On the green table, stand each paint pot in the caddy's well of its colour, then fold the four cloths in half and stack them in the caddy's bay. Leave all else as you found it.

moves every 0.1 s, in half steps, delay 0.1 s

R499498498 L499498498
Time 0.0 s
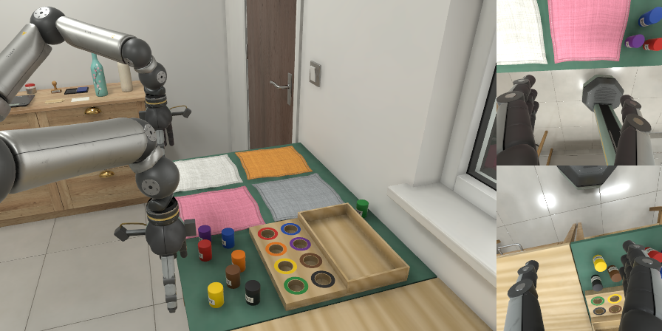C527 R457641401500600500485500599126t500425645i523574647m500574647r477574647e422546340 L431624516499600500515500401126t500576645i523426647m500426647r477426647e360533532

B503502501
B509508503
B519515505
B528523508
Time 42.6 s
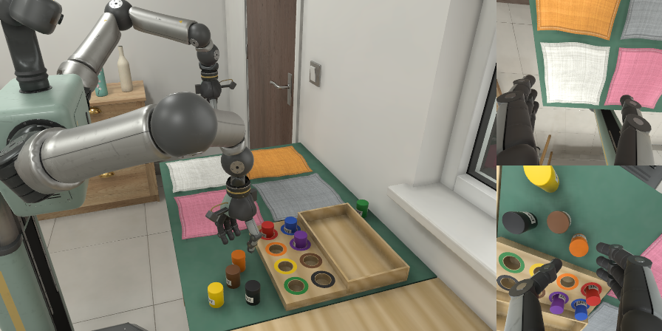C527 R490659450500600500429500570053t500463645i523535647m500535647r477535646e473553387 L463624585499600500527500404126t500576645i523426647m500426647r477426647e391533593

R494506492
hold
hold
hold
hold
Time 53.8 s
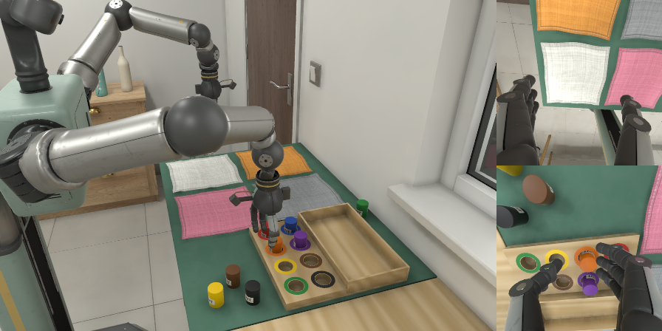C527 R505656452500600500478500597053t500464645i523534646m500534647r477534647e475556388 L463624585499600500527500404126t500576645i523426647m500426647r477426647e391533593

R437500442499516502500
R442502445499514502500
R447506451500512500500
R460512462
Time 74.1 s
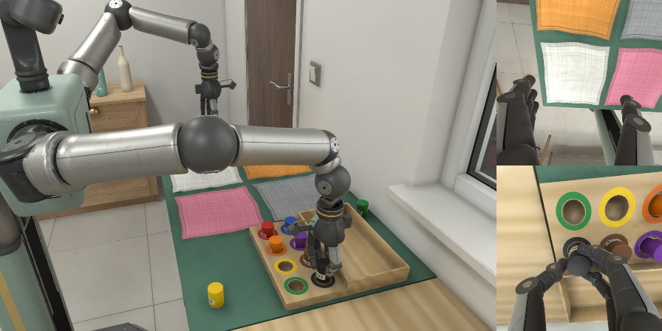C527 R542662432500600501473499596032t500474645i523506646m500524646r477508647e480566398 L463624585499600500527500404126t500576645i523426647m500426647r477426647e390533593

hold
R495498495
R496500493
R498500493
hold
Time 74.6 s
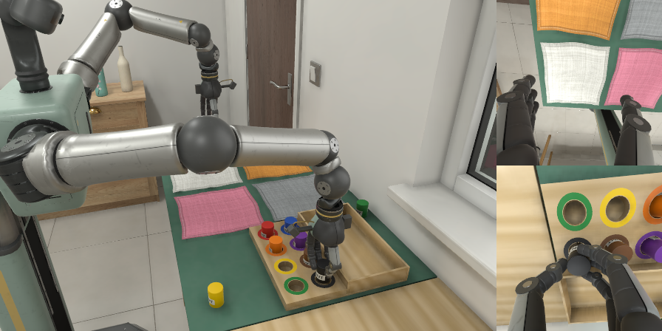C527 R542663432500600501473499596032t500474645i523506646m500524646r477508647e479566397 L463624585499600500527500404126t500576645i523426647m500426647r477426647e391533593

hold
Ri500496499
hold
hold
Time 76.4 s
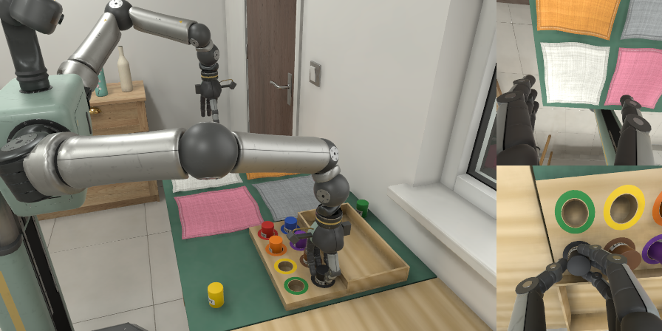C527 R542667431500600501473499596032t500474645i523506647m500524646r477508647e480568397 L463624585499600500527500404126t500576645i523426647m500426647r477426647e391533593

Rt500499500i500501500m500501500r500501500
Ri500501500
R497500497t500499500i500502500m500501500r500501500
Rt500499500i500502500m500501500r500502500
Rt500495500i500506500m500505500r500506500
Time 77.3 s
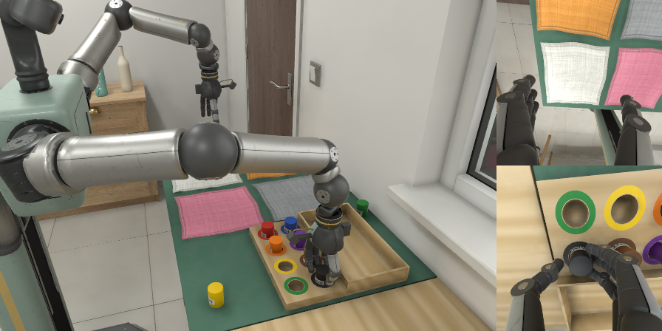C527 R542667431500600501473499596051t500465645i523522646m500534647r477523646e480569397 L463624585499600500527500404126t500576645i523426647m500426647r477426647e391533593

Ri500506500m500501500r500506500
Rt500502500m500499500
Rm500498500r500499500
Rt500503499m500497500
Rm500497500
Rt500502500m500497500
R498492499t500501500
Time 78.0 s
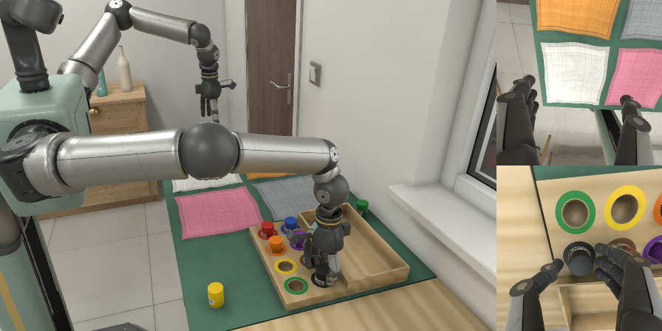C527 R542667431500600501473499596049t500466645i523532646m500533647r477532646e480569397 L463624585499600500527500404126t500576645i523426647m500426647r477426647e391533593

R498482499
R496472499
R494462498
R480460497t500497500i500503500m500503500r500503500
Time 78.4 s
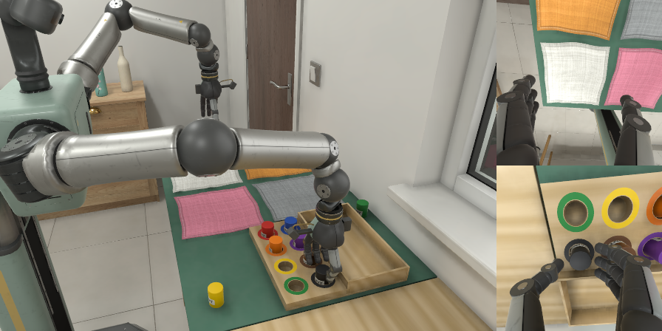C527 R542662431500600501473499596048t500466645i523532646m500532647r477532646e479566396 L463624585499600500527500404126t500576645i523426647m500426647r477426647e391533593

R460464493
R440476486
R424486484e478482442
R415494483
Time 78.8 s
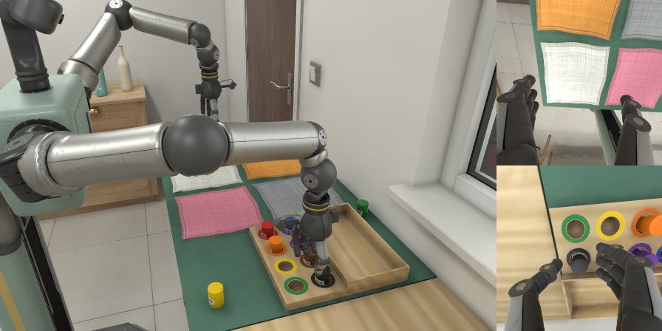C527 R530656429500600501473499596053t500464645i523534646m500534647r477534646e475560384 L463624585499600500527500404126t500576645i523426647m500426647r477426647e390533593

R412498482
R413498483498500501500
R413498483
R413498485e473498453
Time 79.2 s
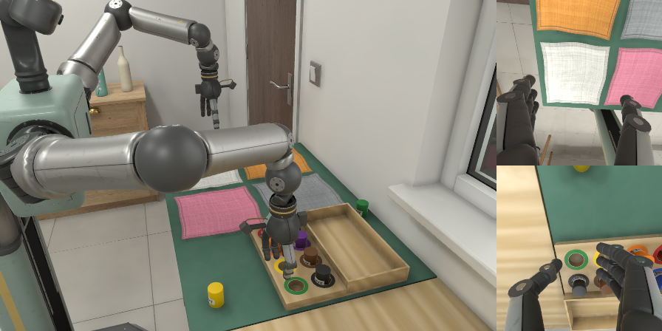C527 R511656426500600500473500596053t500464645i523535646m500535647r477534646e468560371 L463624585499600500527500404126t500576645i523426647m500426647r477426647e391534593

R413498483e473500455
R413500483e473506455
R413500483e472506457
R417500484
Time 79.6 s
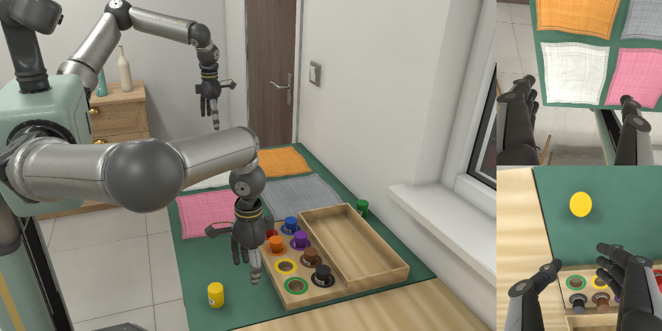C527 R494656423500600500473500596053t500464645i523535646m500535647r477534646e463560363 L463624585499600500527500404126t500576645i523426647m500426647r477426647e391533593

R425502486
R439510490
R455516492500500500500
R471516494
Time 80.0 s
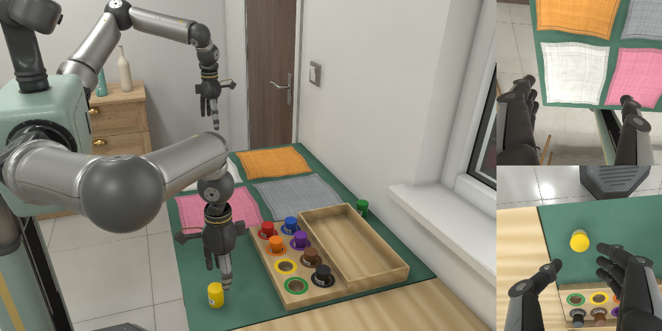C527 R479658420500600500473500596053t500464645i523535646m500535647r477534646e457564355 L463624585499600500527500404126t500576645i523426647m500426647r477426647e391533593

R478514496
R486508498
hold
hold
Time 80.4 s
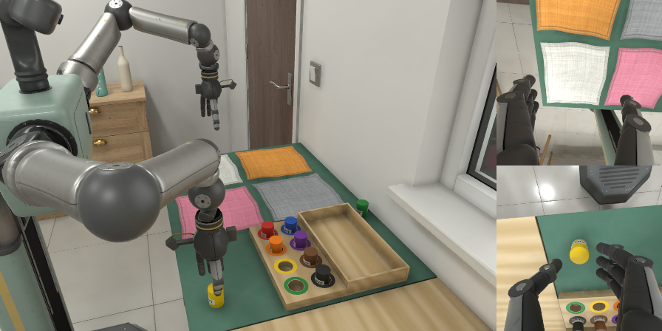C527 R476661420500600500473500596053t500464645i523535646m500535647r477534646e457565354 L463624585499600500527500404126t500576645i523426647m500426647r477426647e391533593

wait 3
R498504499
R500510500
R500518500
R500522500
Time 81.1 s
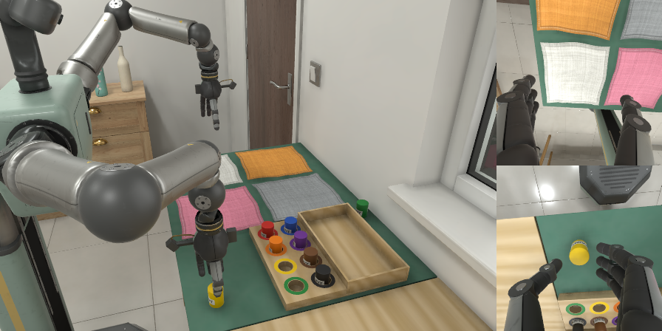C527 R476662420500600500473500596053t500464645i523535646m500535647r477534646e457565354 L463624585499600500527500404126t500576645i523426647m500426647r477426647e391533593

R500524500e508504508
R498524499
R498518499
R498512499
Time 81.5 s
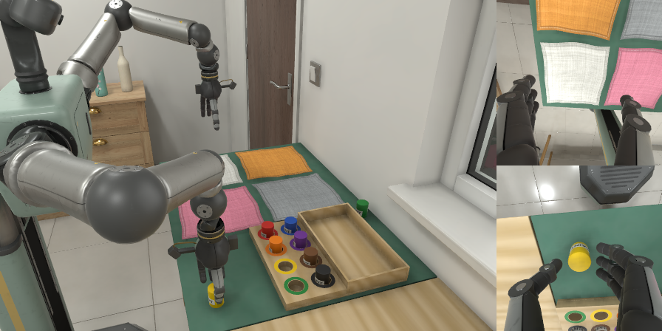C527 R476667420500600500473500596053t500464645i523535646m500535647r477534646e459567355 L463624585499600500527500404126t500576645i523426647m500426647r477426647e391534593

R499506498
hold
hold
hold
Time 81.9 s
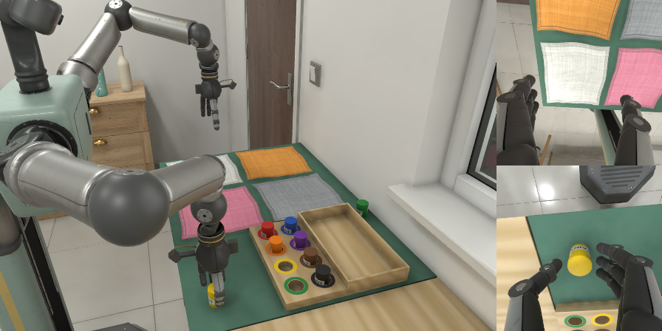C527 R476669420500600500473500596053t500464645i523535646m500535647r477534646e459568355 L463624585499600500527500404126t500576645i523426647m500426647r477426647e391534593

Rt500503500i500497500m500496500r500497500
Rt500505500i500495500m500495500r500495500
Rm500495500
Rt500505500i500496500m500495500r500495500
Rt500505500i500496500m500495500r500495500
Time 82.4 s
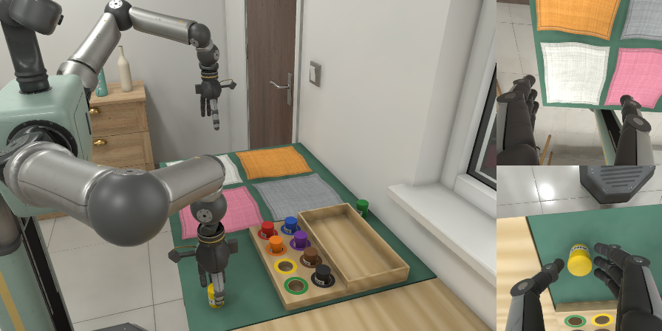C527 R476669420500600500473500596045t500468645i523531646m500530647r477530646e459568355 L463624585499600500527500404126t500576645i523426647m500426647r477426647e391534593

Rt500505500i500496500m500495500r500495500
Rt500505500i500496500m500495500r500495500
Rt500505500i500496500m500495500r500496500
Rt500505500i500496500m500494500r500496500
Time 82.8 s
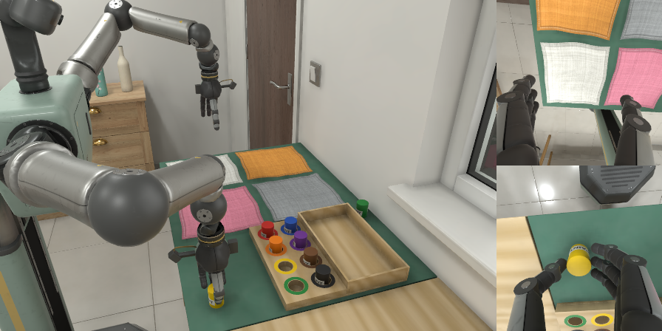C527 R476669420500600500473500596034t500473645i523526646m500525647r477524646e459568355 L463624585499600500527500404126t500576645i523426647m500426647r477426647e391534593

Rt500499500i500496500m500499500r500496500
Ri500496500r500496500
Ri500496500m500500499r500496500
Ri500496500r500496500
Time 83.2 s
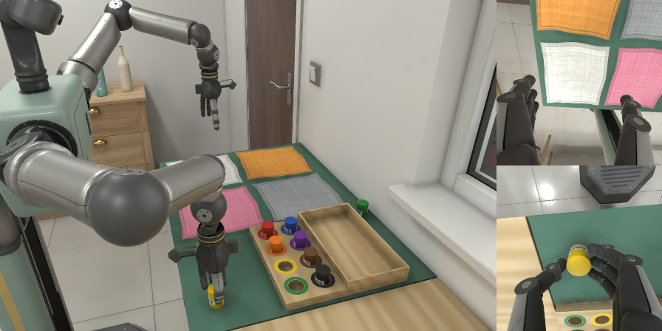C527 R476669420500600500473500596035t500472645i523522646m500525647r477520646e459568355 L463624585499600500527500404126t500576645i523426647m500426647r477426647e391534593

Ri500496500r500496500
Rt500501500i500496501r500496501
Ri500496500r500496500
Ri500495500r500495500
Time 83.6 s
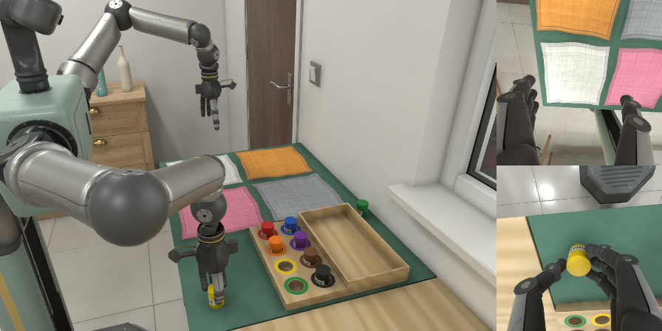C527 R476669420500600500473500596035t500472645i523517647m500525647r477516647e459568355 L463624585499600500527500404126t500576645i523426647m500426647r477426647e391534593

Ri500495500r500494500
Ri500495500r500495500
Ri500495500r500495500
Ri500495500r500494500
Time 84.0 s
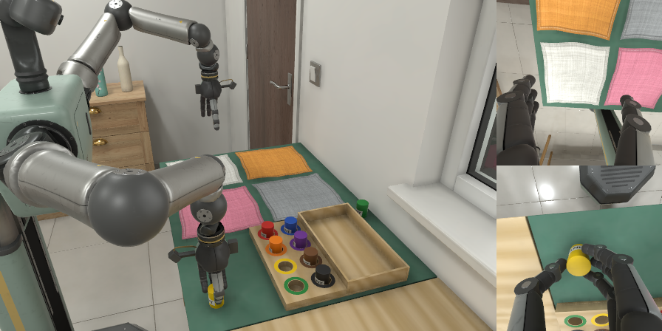C527 R476669420500600500473500596035t500472645i523512647m500525647r477510647e459568355 L463624585499600500527500404126t500576645i523426647m500426647r477426647e391534593

Ri500495500r500494500
Ri500494500
Rt500503499i500498499r500498499
Rt500507498i500497498m500497499r500497498
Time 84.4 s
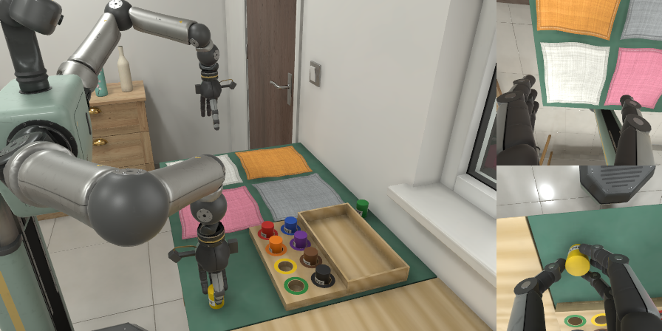C527 R476669420500600500473500596036t500471645i523508648m500525647r477507648e459568355 L463624585499600500527500404126t500576645i523426647m500426647r477426647e391534593

Rt500511497i500496497m500496499r500495497
Rt500511497m500495499r500494497
hold
Ri500495498
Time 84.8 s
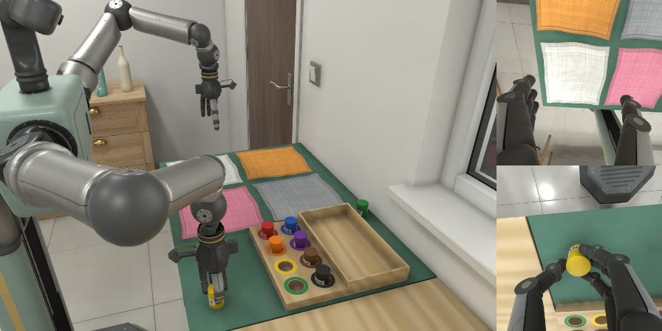C527 R476669420500600500473500596032t500473645i523509646m500524646r477506647e459568355 L463624585499600500527500404126t500576645i523426647m500426647r477426647e391534593

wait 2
R498484501
R499470502
R503456503
R511448507
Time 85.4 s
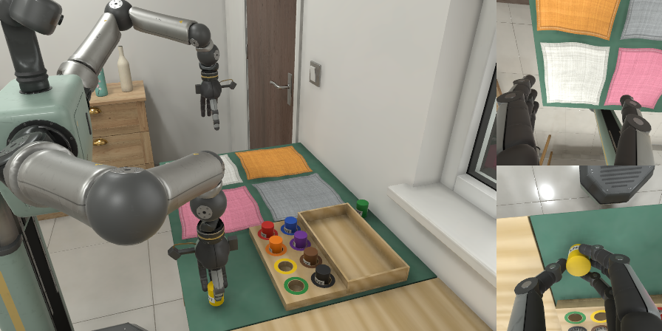C527 R476665420500600500473500596032t500473645i523508646m500524646r477506647e458566355 L463624585499600500527500404126t500576645i523426647m500426647r477426647e391534593

R530456518
R554468531e528472543
R570484540e538474558
R577494544
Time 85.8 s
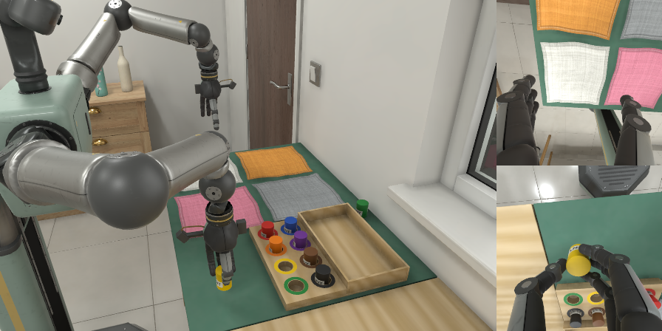C527 R485657425500600500473500596032t500473645i523508646m500524646r477506647e462560362 L463624585499600500527500404126t500576645i523426647m500426647r477426647e391533593

R577498545
R577498545
R577498545
R577500544e532496573
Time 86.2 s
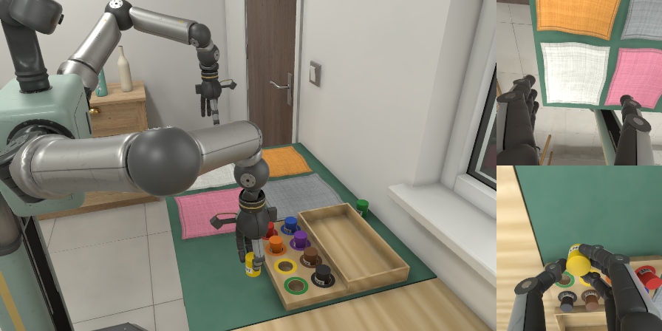C527 R501657433500600500473500596032t500473645i523508646m500524646r477506647e469559373 L463624585499600500527500404126t500576645i523426647m500426647r477426647e391533593

R572504540500502500500e528498572
R561508535
R543518526501500498500
R523526514
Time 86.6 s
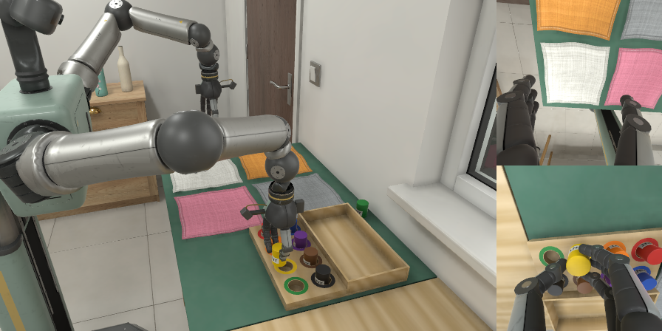C527 R518658443499600499474500596032t500473645i523508646m500524646r477506647e476561390 L463624585499600500527500404126t500576645i523426647m500426647r477426647e391533593

R509522505
R501516498
R499508498
hold
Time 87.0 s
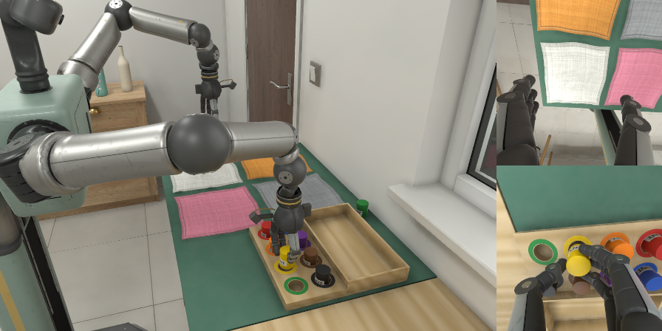C527 R521663444500600500473500596032t500473645i523508646m500524646r477506647e477563391 L463624585499600500527500404126t500576645i523426647m500426647r477426647e391533593

hold
hold
hold
R498500499
R498504499
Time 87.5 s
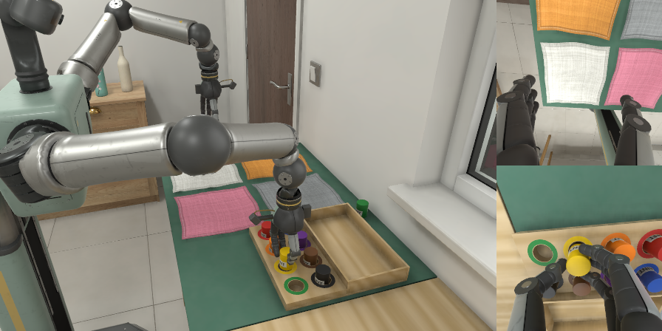C527 R521663444500600500473500596032t500473645i523508646m500524646r477506647e477563391 L463624585499600500527500404126t500576645i523426647m500426647r477426647e391533593

R498506499
R499508498m500495499r500496499
R499510498
R499512498
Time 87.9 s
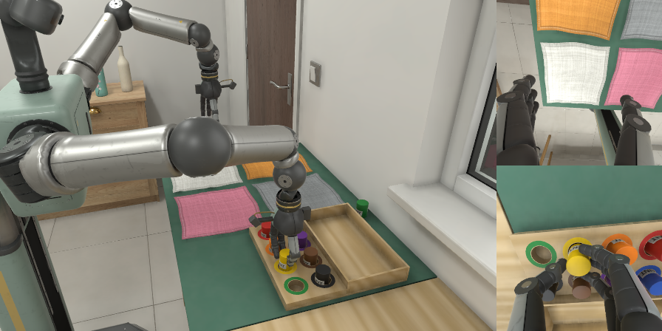C527 R521666444500600500473500596032t500474645i523508646m500524646r477506647e478564391 L463624585499600500527500404126t500576645i523426647m500426647r477426647e391533593

R498512499
R498510499
R498506499
hold
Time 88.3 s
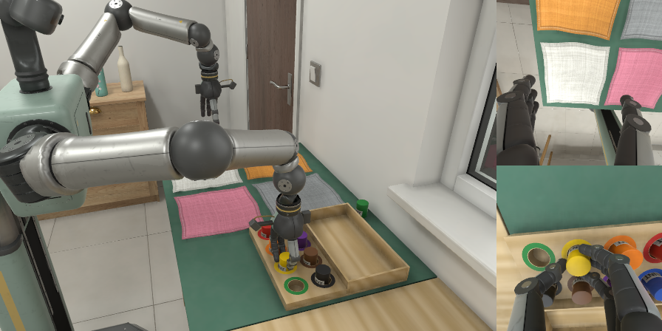C527 R521668444500600500473500596032t500474645i523508646m500523646r477506647e478565392 L463624585499600500527500404126t500576645i523426647m500426647r477426647e391533593

hold
R499504498t500507498i500497499m500496499r500497498
Rt500502500i500499500m500499500r500499500
Rt500499500i500501500m500501500r500501500
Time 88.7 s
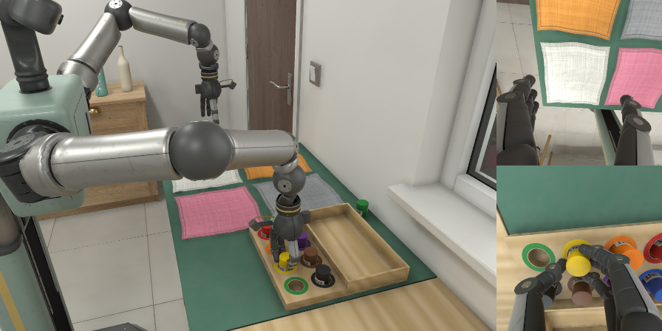C527 R520668444500600500473500596032t500473645i523508646m500523646r477505647e478566392 L463624585499600500527500404126t500576645i523426647m500426647r477426647e391533593

hold
Rt500499500i500501500m500501500r500502500
Rt500499500i500502500m500501500
Rt500497500i500504500m500503500r500504500
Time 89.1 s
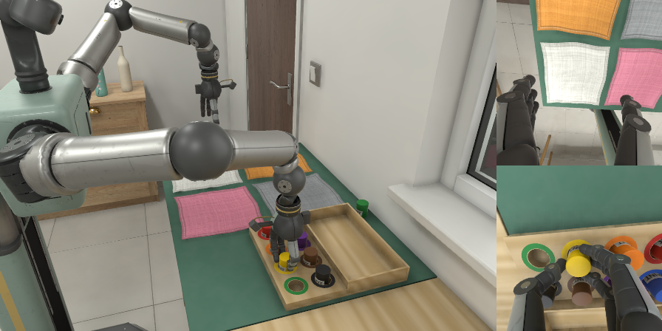C527 R520668444500600500473500596035t500472645i523510646m500525646r477507647e478566392 L463624585499600500527500404126t500576645i523426647m500426647r477426647e391534593

R498498499t500492500i500510500m500507500r500510500
Rt500490500i500517500m500510500r500518499
Ri500521499r500518500
Rt500496500i500515500r500515500
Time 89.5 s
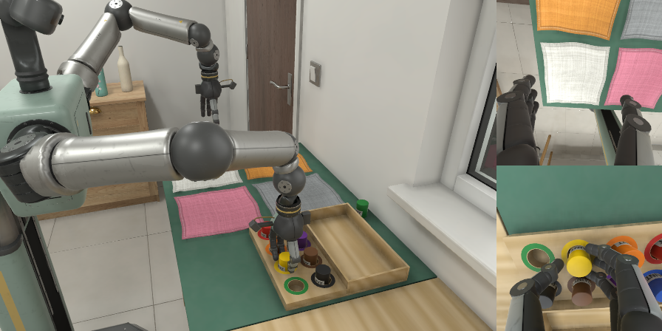C527 R521668444500600500473500596051t500464645i523524646m500533646r477521646e478566392 L463624585499600500527500404126t500576645i523426647m500426647r477426647e391533593

Rt500499500i500508500m500502500r500510500
Rt500501500i500502501r500506500
Rt500502500
Rt500503500
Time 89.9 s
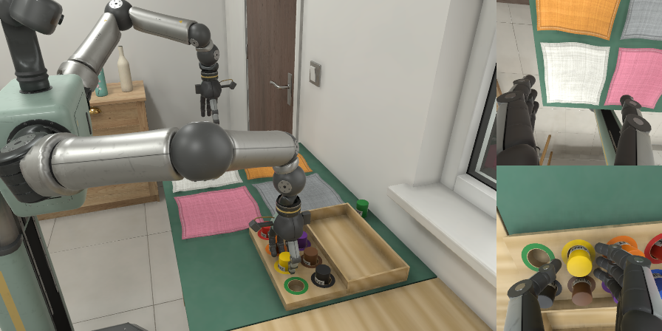C527 R521668444500600500473500596052t500464645i523532647m500534646r477531646e478566392 L463624585499600500527500404126t500576645i523426647m500426647r477426647e391533593

Rt500503500
Rt500503500
R498498499m500502501
R498490499
R498480499
R498468499
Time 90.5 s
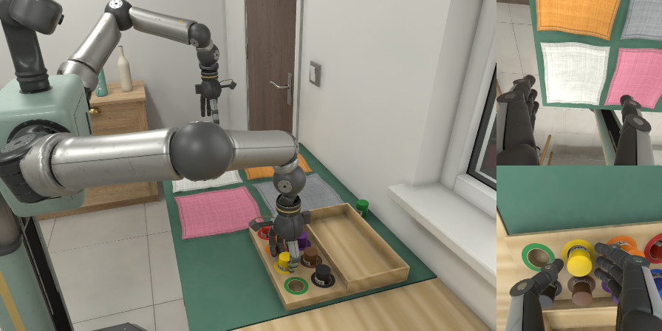C527 R521667444500600500473500596051t500466645i523532647m500535647r477531646e478565391 L463624585499600500527500404126t500576645i523426647m500426647r477426647e391533593

R499460498m500498499
R502456499501500498500m500497499
R506456502502500494500t500498500i500502500m500499500r500503500e494474500
R515454504505500491500t500497500i500503500m500501500r500504500
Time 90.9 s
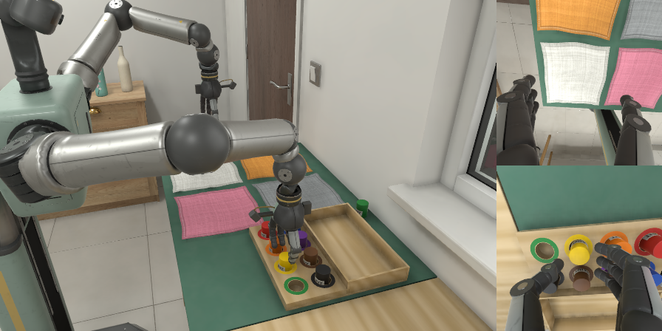C527 R521659444501600500473500596050t500466645i523532647m500534646r477531646e476560390 L463624585499600500527500404126t500576645i523426647m500426647r477426647e391533593

R521454506506500487500
R519462505504500486500
R514472502503500490500
R508486500502500494500
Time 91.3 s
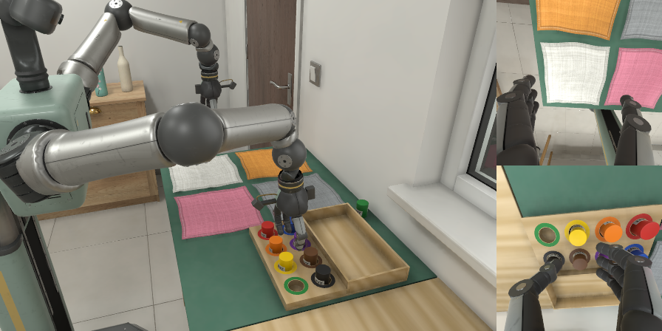C527 R525651446509600503473500596053t500464645i523534647m500535647r477535646e475557388 L463624585499600500527500404126t500576645i523426647m500426647r477426647e391533593

R502496501
hold
hold
hold
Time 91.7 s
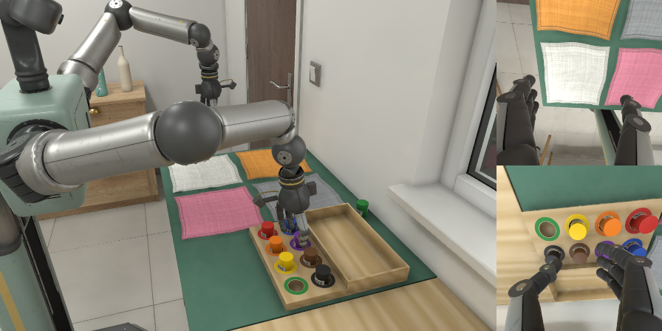C527 R527649446512599503473500596054t500464645i523535647m500535647r477535646e474556388 L463624585499600500527500404126t500576645i523426647m500426647r477426647e391533593

R497498497 B505506500
B512516500
B521527500
B528537500
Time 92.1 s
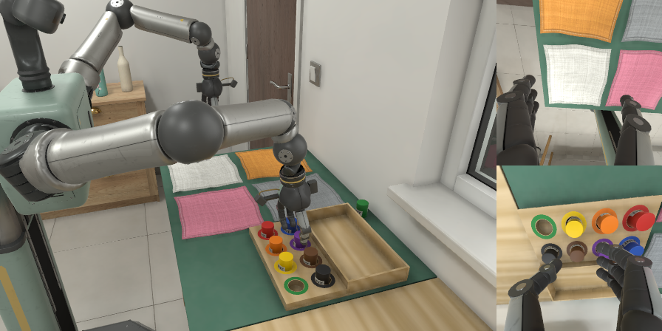C527 R528649450512599504473499596054t500464645i523535647m500535647r477535646e476556391 L465623589499600500527501404126t500576645i523426647m500426647r477426647e392533597

B533544500
B535547500
B536547500
B534544500
